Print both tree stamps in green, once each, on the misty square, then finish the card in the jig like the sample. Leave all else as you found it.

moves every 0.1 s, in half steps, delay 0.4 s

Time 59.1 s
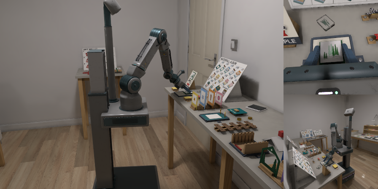C517 R595635715573567514518500402057e530521665

hold
hold
hold
hold
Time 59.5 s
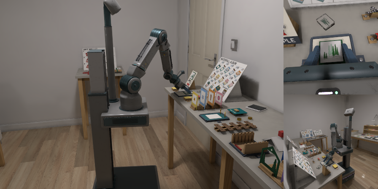C517 R595636715573567514518500402066e530522666

R500494500
R500490500500500500460
R500492500500500500460
R500496500500500500472
hold
R499500499
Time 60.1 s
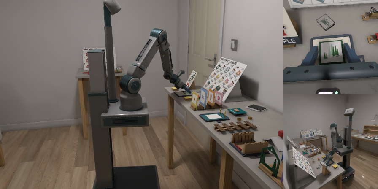C517 R595635715573567514518500402048e530521665

hold
hold
R500504500
R500508500
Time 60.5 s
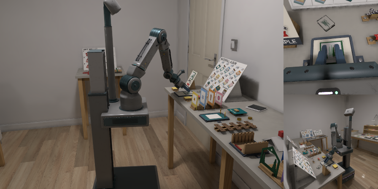C517 R595635715573567514518500402020e530521665

R500510500
R500510500
R500508500
hold
hold
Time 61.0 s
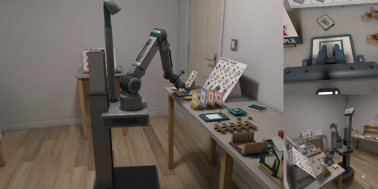C517 R595636715573567514518500402020e530522666

R499490499
R503472494
R523456478
R541452459500500500540
R561462442500500500540
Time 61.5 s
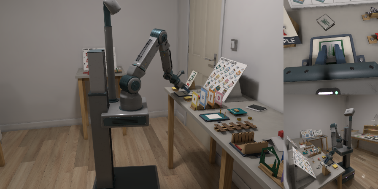C517 R595636715574566514518500402020e531522666

R571474433500500500540
R577488430499500501526
R577496430
R575506431500498503500
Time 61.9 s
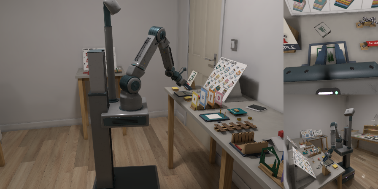C517 R601627709573567514519500402041e528516658

R571514435
R557518450
R538520468
R519512485
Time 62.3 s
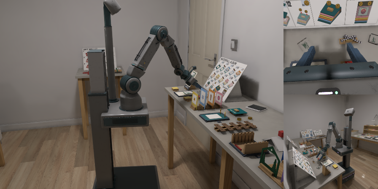C517 R616625696573567513518499402082e531516652

R506504494
hold
R500500500
R503502500
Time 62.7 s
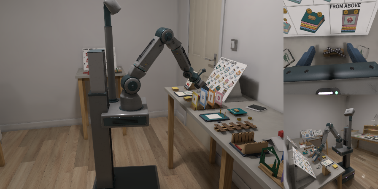C517 R629629685572568514519500402082e539520645

R508512500
R514522500
R511520500
R504510499
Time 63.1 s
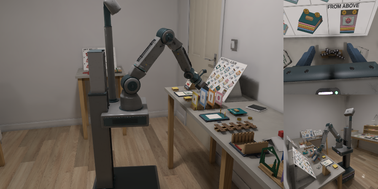C517 R629629684572568514519500402082e540521645

R499504499
hold
hold
R500500500500500500460
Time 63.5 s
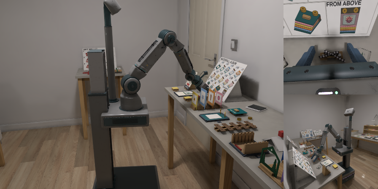C517 R632633684572568514519500402082e543523645

R500500500500500500460
R500500500500500500463
hold
hold
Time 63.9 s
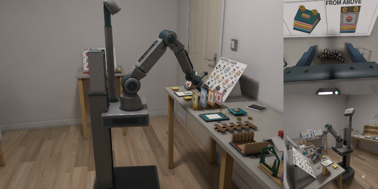C517 R631633684572568514519500402082e544524645

R500500500500500500493
hold
hold
R500482500500500500506
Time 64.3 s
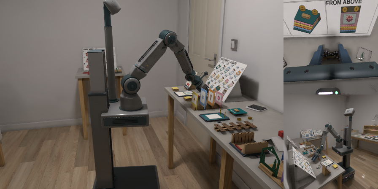C517 R632633684572568514519500402038e544524645

R494466503
R472460514
R447462529
R430470543
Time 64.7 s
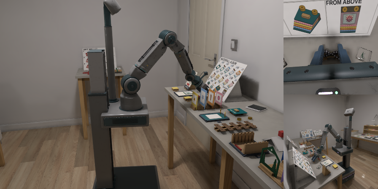C517 R632632684572568514519500402035e543523645

R420484550e449474531
R416496552e455482531
R413504552
R416512552
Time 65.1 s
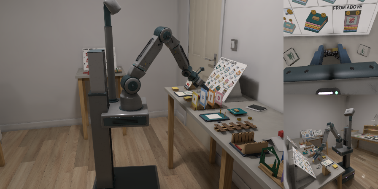C517 R622624690572568514519500402035e533516648

R418518553
R420526550500502500500
R426534545
R445536535
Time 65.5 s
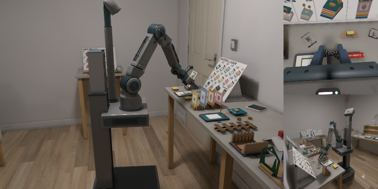C517 R603625702572568514519500402035e525513654

R463532525
R482518513
R494506503
hold
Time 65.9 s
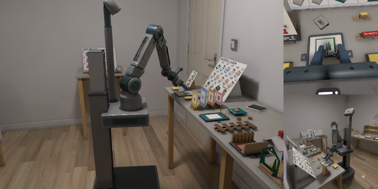C517 R588630711572568514518500402035e524515660

hold
R500508500
R501514499500498500500
R501514499
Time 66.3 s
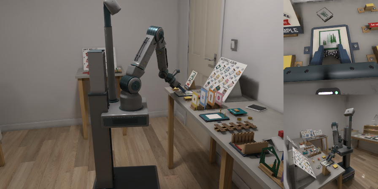C517 R585634713572568513518500402035e525517664

R501508499
hold
R500500500500500500512
R500500500
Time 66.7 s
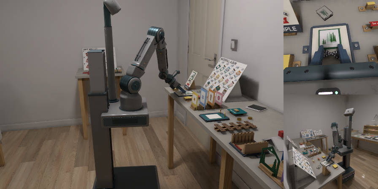C517 R585636713572568514519500402035e526519665

hold
hold
R500500500
hold
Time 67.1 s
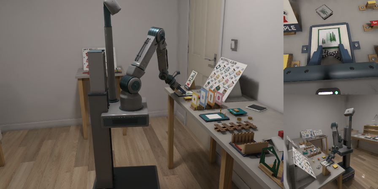C517 R585636713572568514519500402047e527519665

hold
R492490500
R484480498500500500460
R487484498500500500460
R496496499500500500471
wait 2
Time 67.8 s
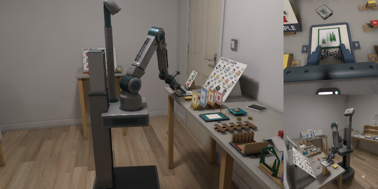C517 R584635713572568514519500402045e525517664

hold
hold
R500506500
R500512500
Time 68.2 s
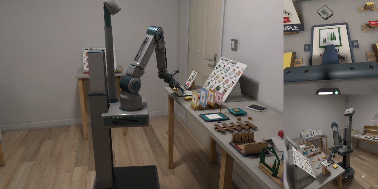C517 R583634712572568514519500402000e524517664

R500514500
R500512500
R500512500
R500510500
hold
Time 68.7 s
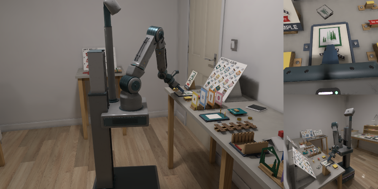C517 R583635713572568514519500402000e525518664

hold
R503492500
R504476496
R513460482
